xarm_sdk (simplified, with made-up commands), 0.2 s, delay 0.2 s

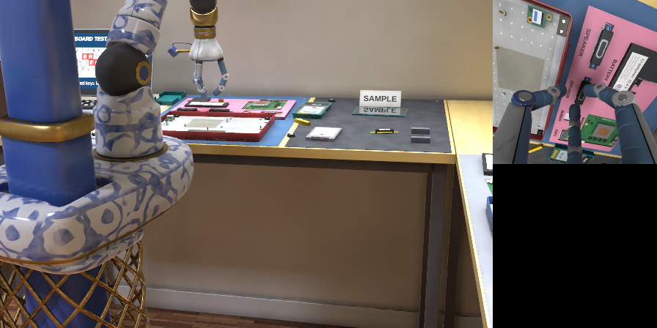R 544 117 873, 1 1 -100, 100 6 1, 28, tips 0 -22 146, 19 11 146, -19 11 146. Base. Camera -1002 -907 1261, 82 48 -31, 50 -87 -3
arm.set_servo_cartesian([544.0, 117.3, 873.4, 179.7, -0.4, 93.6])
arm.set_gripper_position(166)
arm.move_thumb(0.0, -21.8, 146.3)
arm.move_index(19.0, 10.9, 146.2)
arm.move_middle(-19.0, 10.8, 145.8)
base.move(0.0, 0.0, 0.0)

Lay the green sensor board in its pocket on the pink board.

arm.set_servo_cartesian([474.7, 149.8, 876.5, 179.9, -0.3, 71.5])
arm.set_gripper_position(129)
arm.move_thumb(0.0, -20.2, 146.5)
arm.move_index(17.1, 10.5, 146.8)
arm.move_middle(-17.5, 9.7, 146.4)
base.move(0.2, -0.1, 0.0)
